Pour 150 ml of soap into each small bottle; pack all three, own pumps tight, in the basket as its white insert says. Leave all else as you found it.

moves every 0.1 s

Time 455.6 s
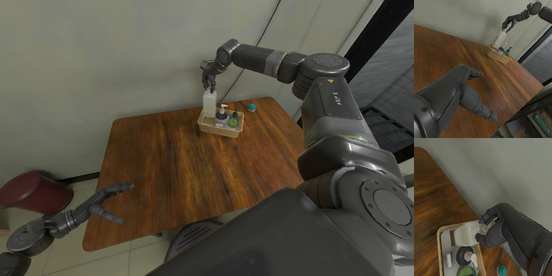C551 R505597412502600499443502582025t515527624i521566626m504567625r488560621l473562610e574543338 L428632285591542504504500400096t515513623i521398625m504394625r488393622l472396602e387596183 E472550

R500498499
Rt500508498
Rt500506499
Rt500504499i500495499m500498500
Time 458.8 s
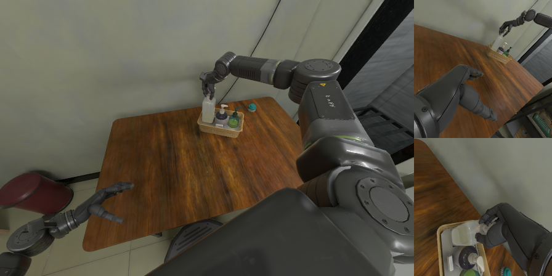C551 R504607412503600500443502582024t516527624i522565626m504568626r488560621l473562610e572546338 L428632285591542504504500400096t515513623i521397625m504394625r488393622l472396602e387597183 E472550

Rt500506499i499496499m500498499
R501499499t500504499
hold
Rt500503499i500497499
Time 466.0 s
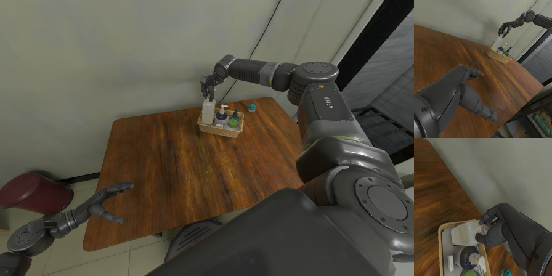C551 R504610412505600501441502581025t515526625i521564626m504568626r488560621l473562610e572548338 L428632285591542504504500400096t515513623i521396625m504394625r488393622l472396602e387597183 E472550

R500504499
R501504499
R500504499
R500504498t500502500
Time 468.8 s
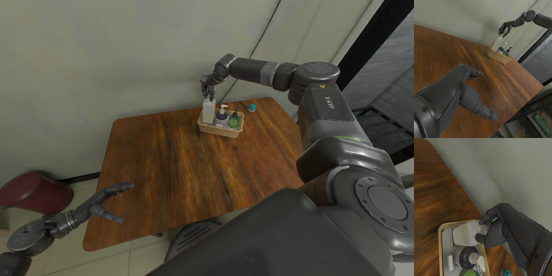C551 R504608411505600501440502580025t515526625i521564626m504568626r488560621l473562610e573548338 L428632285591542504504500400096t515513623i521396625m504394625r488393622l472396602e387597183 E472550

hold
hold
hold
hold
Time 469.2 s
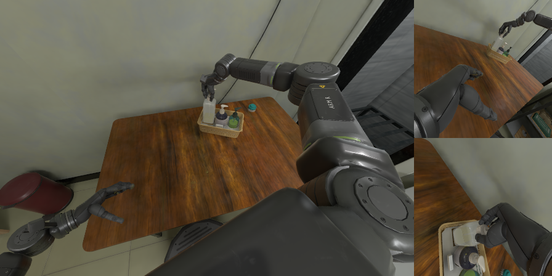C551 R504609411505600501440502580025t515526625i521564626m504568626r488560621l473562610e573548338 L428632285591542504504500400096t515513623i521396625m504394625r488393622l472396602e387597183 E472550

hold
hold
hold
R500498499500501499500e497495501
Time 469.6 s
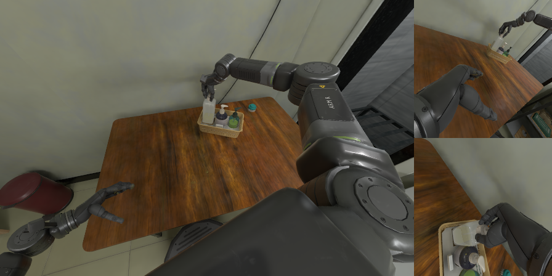C551 R504609411505600501440502580025t515526625i521564626m504568626r488560621l473562610e573548338 L428632285591542504504500400096t515513623i521396625m504394625r488393622l472396602e387597183 E472550

R500499499500502499500
R499500499500502500500
R500503499
R500504499
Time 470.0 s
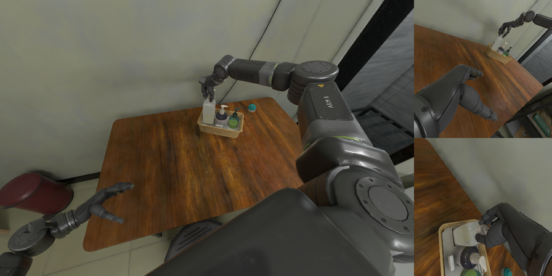C551 R504610411505600500442503581025t515526625i521564626m504568626r488560621l473562610e572547339 L428632285591542504504500400096t515513623i521396625m504394625r488393622l472396602e387597183 E472550

R500504499
R500504499
R500503499
R501503499
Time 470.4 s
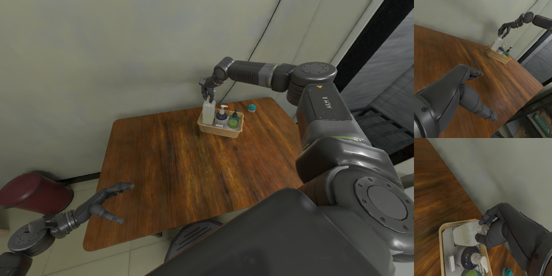C551 R504611412505600500442503581024t515526625i521563626m504567626r488560621l473562610e572548339 L428632285591542504504500400096t515513623i521396625m504394625r488393622l472396602e387597184 E472550

hold
hold
hold
R500501499
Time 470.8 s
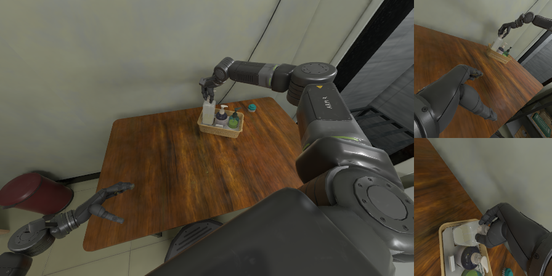C551 R504612412505600500442503581024t515526625i521563626m504567626r488560621l473562610e572548339 L428632285591542504504500400096t515513623i521396625m504394625r488393622l472396602e387597184 E472550

hold
R500500499
R500498500500501500500
R501495500
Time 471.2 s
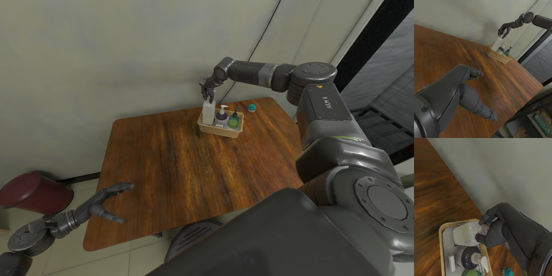C551 R504611412505600500443503582025t515526625i521563626m504568626r488560621l473562610e572548339 L428632285591542504504500400096t515513623i521396625m504394625r488393622l472396602e387597184 E472550

R501493499
R501492499
R500492499
R500494499
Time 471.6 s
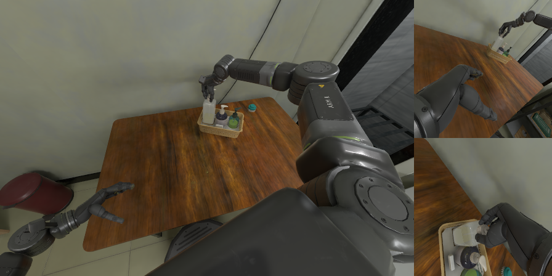C551 R504609411505600500443503582025t515526625i521563626m504568626r488560621l473562610e572547338 L428632285591542504504500400096t515513623i521396625m504394625r488393622l472396602e387597183 E472550

R500495499
hold
hold
hold
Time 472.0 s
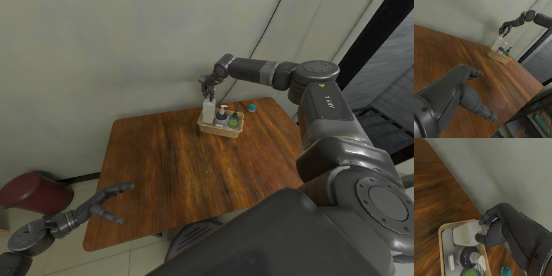C551 R504609411505600500443503582025t515526625i521563626m504568626r488560621l473562610e572547338 L428632285591542504504500400096t515513623i521396625m504394625r488393622l472396602e387597183 E472550

hold
hold
hold
hold
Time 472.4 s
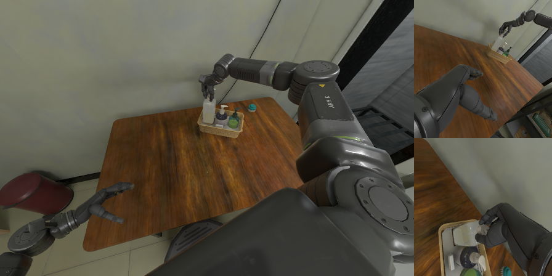C551 R504609411505600500443503582025t515526625i521563626m504568626r488560621l473562610e572547338 L428632285591542504504500400096t515513623i521396625m504394625r488393622l472396602e387597183 E472550

hold
hold
hold
hold
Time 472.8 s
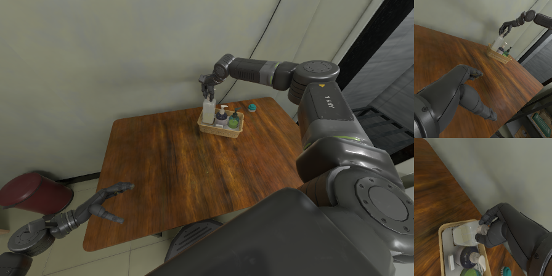C551 R504609411505600500443503582025t515526625i521563626m504568626r488560621l473562610e572547338 L428632285591542504504500400096t515513623i521396625m504394625r488393622l472396602e387597183 E472550

hold
hold
hold
hold
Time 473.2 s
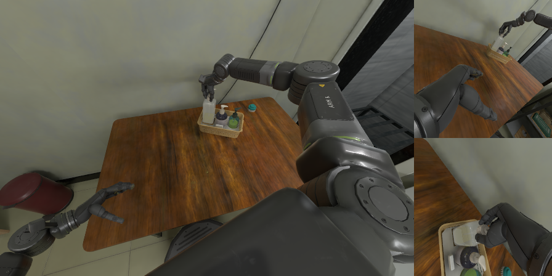C551 R504609411505600500443503582025t515526625i521563626m504568626r488560621l473562610e572547338 L428632285591542504504500400096t515513623i521396625m504394625r488393622l472396602e387597183 E472550

hold
R500499500
hold
R501500500
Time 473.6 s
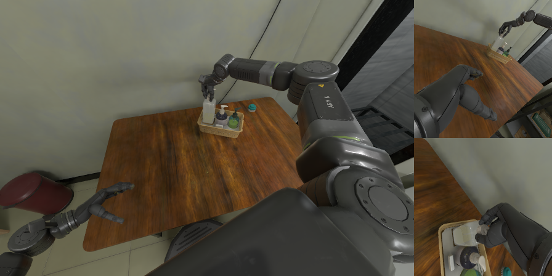C551 R504609412505600500443503582025t515526625i521563626m504568626r488560621l473562610e572547338 L428632285591542504504500400096t515513623i521396625m504394625r488393622l472396602e387597183 E472550

R501501501
R501503501
R500504500
R501504499
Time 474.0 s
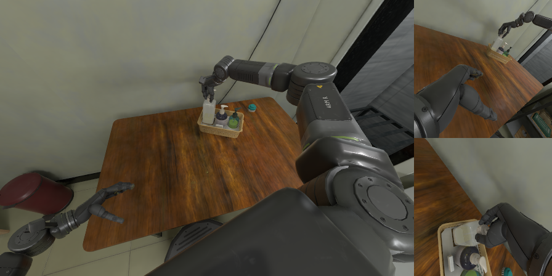C551 R504611412505600500443503582025t515526625i521563626m504568626r488560621l473562610e572548339 L428632285591542504504500400096t515513623i521396625m504394625r488393622l472396602e387597183 E472550

R501504499
R501502499
R500501499
hold
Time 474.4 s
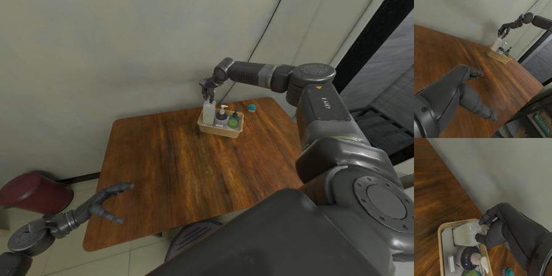C551 R504612412505600500443503582025t515526625i521563626m504568626r488560621l473562610e571549339 L428632285591542504504500400096t515513623i521396625m504394625r488393622l472396602e387597183 E472550

hold
hold
R500499499
R501501499
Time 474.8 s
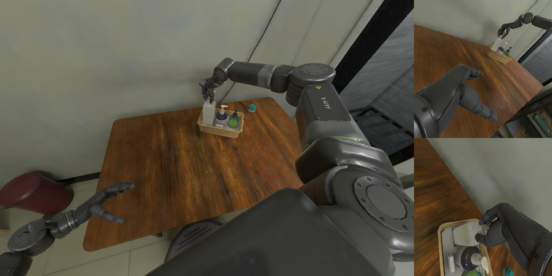C551 R504613412505600500443503582025t515526625i521563626m504568626r488560621l473562610e571549339 L428632285591542504504500400096t515513623i521396625m504394625r488393622l472396602e387597183 E472550

R501505499
R501508499
R500510499
R500509499
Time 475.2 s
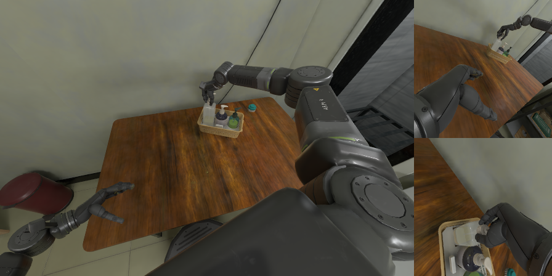C551 R504617412505600500443503582025t515526625i521563626m504568626r488560621l473562610e571550339 L428632285591542504504500400096t515513623i521396625m504394625r488393622l472396602e387597183 E472550

R500507499
R501506499
R501503499
R500501499
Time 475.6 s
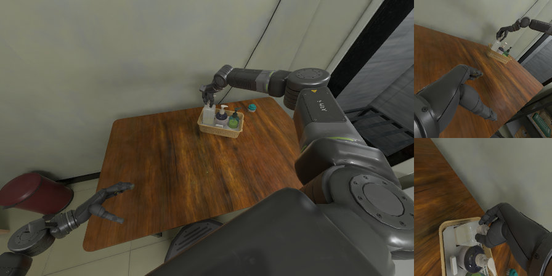C551 R504619412505600500443503582025t515526625i521563626m504568626r488560621l473562610e571552339 L428632285591542504504500400096t515513623i521396625m504394625r488393622l472396602e387597183 E472550

hold
hold
hold
hold
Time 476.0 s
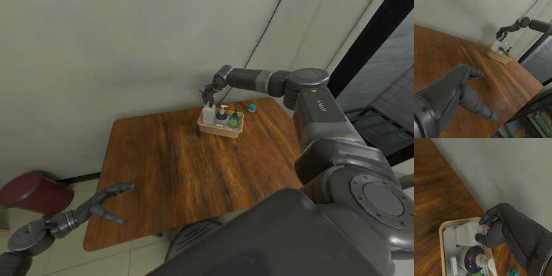C551 R504619412505600500443503582025t515526625i521563626m504568626r488560621l473562610e571552339 L428632285591542504504500400096t515513623i521396625m504394625r488393622l472396602e387597183 E472550

hold
hold
R501500499m500499499
Rt500501500
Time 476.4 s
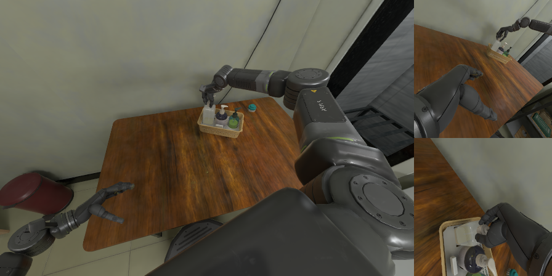C551 R504619412505600500443503582025t515526625i521563626m504568626r488560621l473562610e571552339 L428632285591542504504500400096t515513623i521396625m504394625r488393622l472396602e387597183 E472550

Rt500499500i500501500m500501500
R501499500r500502500l500502500
Rt500498500i500503500m500502500r500503500l500503500
Rt500497500i500503500m500503500r500503500l500504500
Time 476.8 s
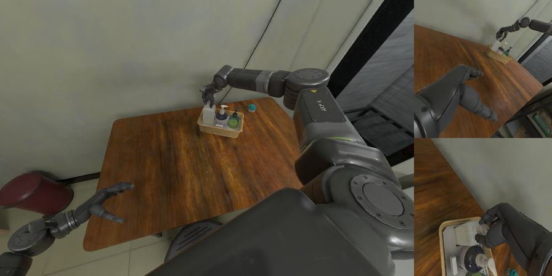C551 R504619412505600500443503582028t515524625i521565626m504569626r488562621l473564610e571552339 L428632285591542504504500400096t515513623i521396625m504394625r488393622l472396602e387597183 E472550

Rt500495500i500506500m500505500r500506500l500506500
Rt500491500i500511500m500509500r500513500l500513500
Rt500488500i500515500m500513500r500514501l499518500
Ri500513499m500510499r500515500l500514500
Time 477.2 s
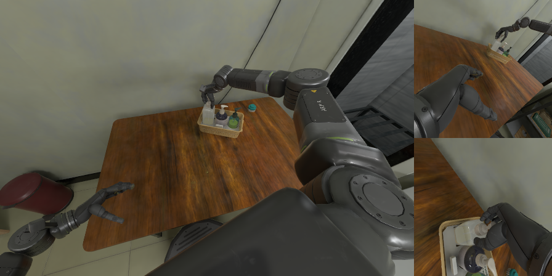C551 R504619412505600500443503582051t515514625i521579626m504581626r488575622l472580610e571552339 L428632285591542504504500400096t515513623i521396625m504394625r488393622l472396602e387597183 E472550

Rm500505499r500511500l500508499
Ri500502500l500504499
hold
Rl500501500
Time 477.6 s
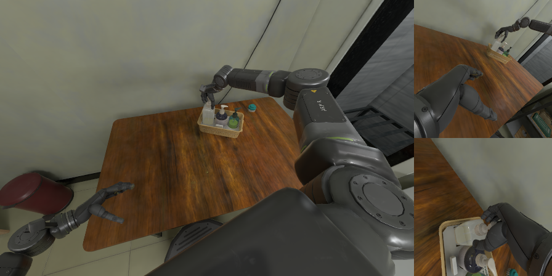C551 R504619412505600500443503582058t515510625i521583626m504584625r488584621l472586609e571552339 L428632285591542504504500400096t515513623i521396625m504394625r488393622l472396602e387597183 E472550

hold
hold
hold
hold
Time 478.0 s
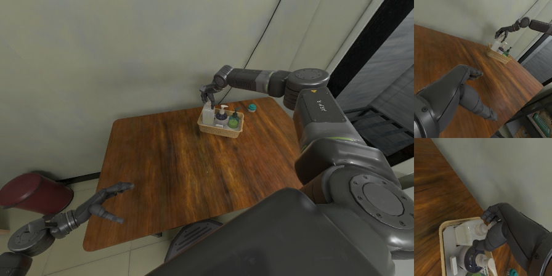C551 R504619412505600500443503582058t515510625i521583626m504584625r488584621l472586609e571552339 L428632285591542504504500400096t515513623i521396625m504394625r488393622l472396602e387597183 E472550

hold
hold
hold
hold
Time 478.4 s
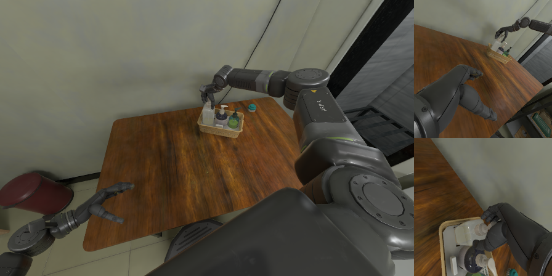C551 R504619412505600500443503582058t515510625i521583626m504584625r488584621l472586609e571552339 L428632285591542504504500400096t515513623i521396625m504394625r488393622l472396602e387597183 E472550

hold
R500497499
R500495499
R500490499
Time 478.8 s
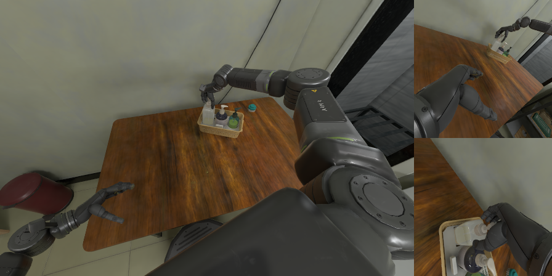C551 R504618412505600500443503582058t515510625i521583626m504584625r488584621l472586609e571552339 L428632285591542504504500400096t515513623i521396625m504394625r488393622l472396602e387597183 E472550

R501484499e502490500
R500477500
R501472499
R502468498
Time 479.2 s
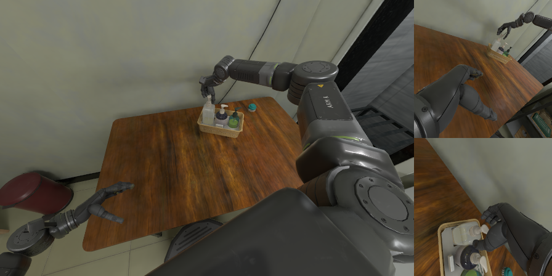C551 R504609412505600501443502582058t515510625i521583626m504584625r488584621l472586609e572547339 L428632285591542504504500400096t515513623i521396625m504394625r488393622l472396602e387597183 E472550

R506467496t500497500i500504500m500503501r500503500l500503500
R513466493t500491500i500509500m500509501r500509500l501505499
R521467490t500489500i500511500m500510500r500510500l501507498
R530467486
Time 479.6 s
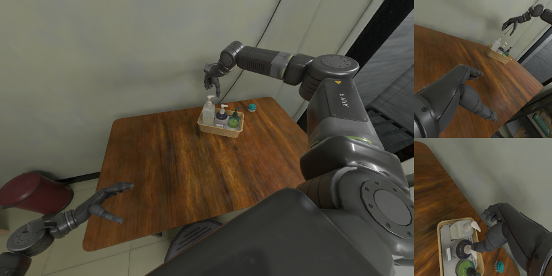C551 R510596409505600501443502582076t515501625i521593626m503592626r488593622l473592608e578543336 L428632285591542504504500400096t515513623i521396625m504394625r488393622l472396602e387597183 E472550

R536468482e534489483
R537470482l500502500e534489481
R532475484
R523481488l499502500
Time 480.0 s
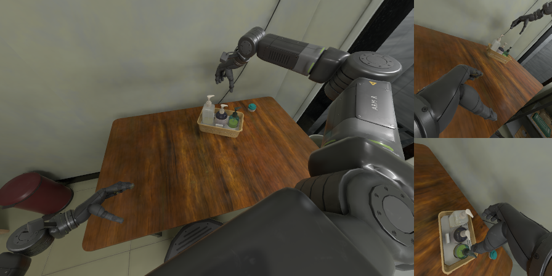C551 R525586400505600501442502582081t515499625i521594626m503594625r488594621l473594607e592540327 L429633282591542504505500400096t515513623i521396625m504394625r488393622l472396602e389598180 E472550

R515487492
R507493496
Rl500501500
hold
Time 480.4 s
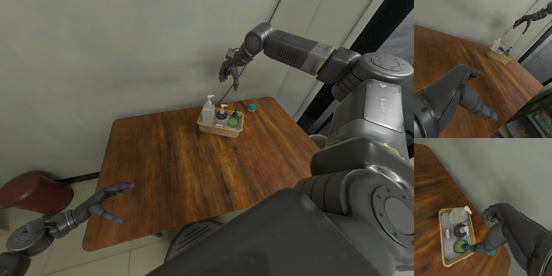C551 R528584398505600501442502582081t515499625i521595626m503594625r488594621l472596606e596540324 L429633282591542504505500400096t515513623i521396625m504394625r488393622l472396602e389598180 E472550

hold
hold
hold
R500500501
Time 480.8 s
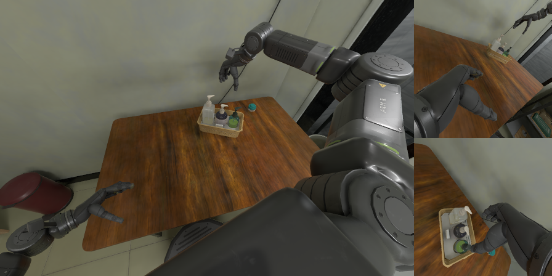C551 R528584398505600500442503582081t515499625i521595626m503594625r488594621l472595607e596540324 L429633282591542504505500400096t515513623i521396625m504394625r488393622l472396602e389598180 E472550

hold
hold
hold
R499499499
hold
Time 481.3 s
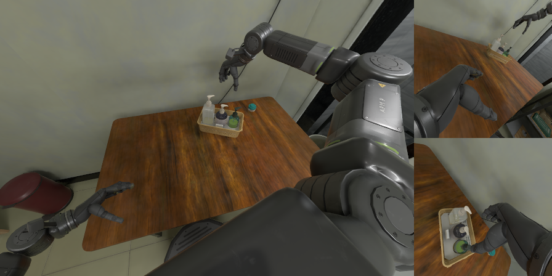C551 R528584398505600500442503582081t515499625i521595626m503594625r488594621l472595607e596540325 L429633282591542504505500400096t515513623i521396625m504394625r488393622l472396602e389598180 E472550

hold
hold
hold
hold
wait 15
